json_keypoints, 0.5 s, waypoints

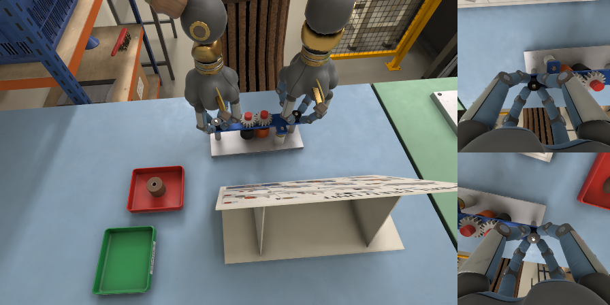R 533 -262 100, 0 0 -100, -65 -76 0, 27, tips 0 -23 180, 23 0 180, -1 23 180, -24 0 180. L 563 -43 101, -1 0 -100, 55 -83 0, 27, tips 0 23 180, 22 0 180, 0 -23 181, -25 0 180. Base. Camera 961 -308 630, -52 9 -85, 22 97 -3
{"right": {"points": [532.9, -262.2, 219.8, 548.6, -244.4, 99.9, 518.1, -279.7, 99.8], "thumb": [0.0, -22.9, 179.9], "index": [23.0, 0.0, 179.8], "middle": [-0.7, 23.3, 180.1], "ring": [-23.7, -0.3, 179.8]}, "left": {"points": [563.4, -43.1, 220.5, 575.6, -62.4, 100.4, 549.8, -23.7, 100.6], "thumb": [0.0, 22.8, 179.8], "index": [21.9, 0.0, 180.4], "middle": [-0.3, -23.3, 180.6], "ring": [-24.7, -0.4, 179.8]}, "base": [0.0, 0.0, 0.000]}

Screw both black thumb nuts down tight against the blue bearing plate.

{"right": {"points": [532.6, -262.3, 219.8, 544.0, -253.2, 99.8, 521.6, -271.0, 99.7], "thumb": [0.0, -7.7, 171.1], "index": [2.3, -0.2, 167.8], "middle": [-0.5, 1.6, 167.8], "ring": [-2.7, 0.4, 167.4]}, "left": {"points": [562.9, -43.9, 219.9, 568.0, -57.1, 99.9, 556.2, -29.8, 100.0], "thumb": [0.0, 13.5, 173.6], "index": [6.6, 0.1, 171.1], "middle": [-0.2, -7.1, 171.2], "ring": [-9.5, -0.4, 171.5]}, "base": [0.1, -0.1, 0.000]}
